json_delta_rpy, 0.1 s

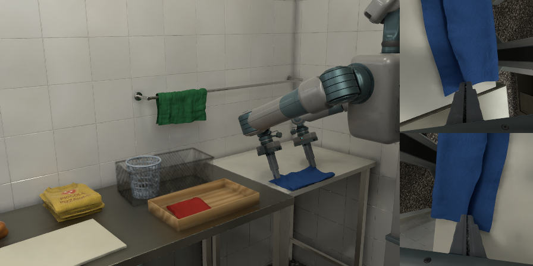R 598 -247 41, -41 -2 -91, 91 6 -41, 2. L 577 27 43, -41 -3 -91, -91 -5 41, 2. Base. Camera -764 1295 710, 83 -51 -24, -53 -85 -2

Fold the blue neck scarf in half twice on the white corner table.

{"right": {"position": {"x": 2.3, "y": 0.4, "z": -1.0}, "rotation": {"roll": 0.3, "pitch": 0.5, "yaw": 0.0}, "grip": 0.00}, "left": {"position": {"x": 1.8, "y": 0.0, "z": -1.7}, "rotation": {"roll": -0.1, "pitch": 0.8, "yaw": 0.0}, "grip": 0.00}}
